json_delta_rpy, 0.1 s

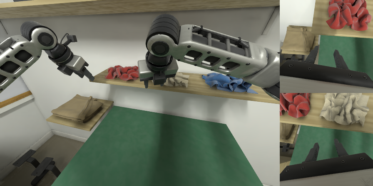R 500 -55 1206, 61 -4 -79, 8 -99 11, 50. L 580 247 1206, 59 -15 -80, -37 -92 -10, 51. Base. Head 0 30. Camera 130 0 1378, 87 0 -50, 0 -100 0

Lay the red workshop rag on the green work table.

{"right": {"position": {"x": 15.1, "y": 11.9, "z": 4.4}, "rotation": {"roll": 1.5, "pitch": -0.1, "yaw": -0.8}}, "left": {"position": {"x": 9.8, "y": -2.5, "z": 3.3}, "rotation": {"roll": -0.6, "pitch": 0.2, "yaw": 1.5}}}
